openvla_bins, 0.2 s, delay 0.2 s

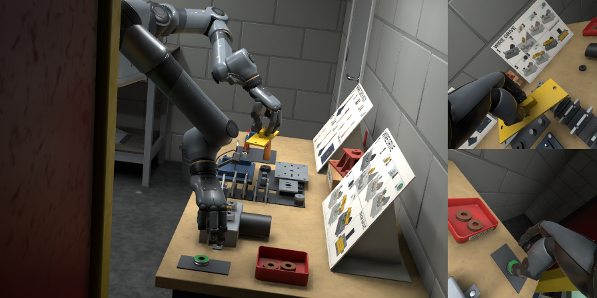R -26 196 1369, -8 96 28, 24 29 -93, 41, tips 17 17 124, 26 75 125, 6 75 125, -13 40 66. L 125 -57 1832, -9 95 30, -92 -20 33, 7, tips 17 -34 123, 24 -58 125, 6 -57 124, -14 -43 56. Base. Camera 1534, 10 -95 -30

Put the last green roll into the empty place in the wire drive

127 133 129 128 130 129 109 128 128 128 128 128 128 128 128 128 128 128 128 128 128 128 128 128 128 0 128 128 128 128 128 128 128 128 128 128 128 128 128 128 128
